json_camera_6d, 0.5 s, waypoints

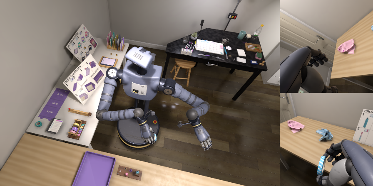R 102 324 1270, 53 56 63, -4 76 -65, 45, tips 15 15 125, 22 76 125, 4 73 125, -12 68 122, -28 71 109. L 420 345 1186, 36 72 59, -21 -56 80, 68, tips 15 -5 124, 21 -88 126, 4 -88 125, -12 -89 122, -28 -90 108. Base. Camera 2264, 4 -58 -81
{"right": {"position": [0.102, 0.324, 1.270], "rotation": [0.845, -0.321, -0.428, -0.038, 0.761, -0.647], "gripper": 0.045, "thumb": [0.015, 0.015, 0.125], "index": [0.022, 0.076, 0.125], "middle": [0.004, 0.073, 0.125], "ring": [-0.012, 0.068, 0.122], "little": [-0.028, 0.071, 0.109]}, "left": {"position": [0.420, 0.345, 1.186], "rotation": [-0.907, 0.418, 0.050, -0.212, -0.557, 0.803], "gripper": 0.068, "thumb": [0.015, -0.005, 0.124], "index": [0.021, -0.088, 0.126], "middle": [0.004, -0.088, 0.125], "ring": [-0.012, -0.089, 0.122], "little": [-0.028, -0.090, 0.108]}, "base": [0.000, 0.000, 0.000]}

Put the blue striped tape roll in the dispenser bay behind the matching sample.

{"right": {"position": [0.102, 0.323, 1.270], "rotation": [0.844, -0.323, -0.428, -0.036, 0.762, -0.647], "gripper": 0.041, "thumb": [0.015, 0.018, 0.125], "index": [0.021, 0.073, 0.125], "middle": [0.004, 0.072, 0.125], "ring": [-0.012, 0.068, 0.122], "little": [-0.028, 0.071, 0.109]}, "left": {"position": [0.421, 0.344, 1.187], "rotation": [-0.907, 0.418, 0.050, -0.212, -0.556, 0.803], "gripper": 0.068, "thumb": [0.015, -0.005, 0.125], "index": [0.021, -0.088, 0.126], "middle": [0.004, -0.088, 0.125], "ring": [-0.013, -0.090, 0.122], "little": [-0.028, -0.091, 0.109]}, "base": [0.127, 0.000, 0.000]}
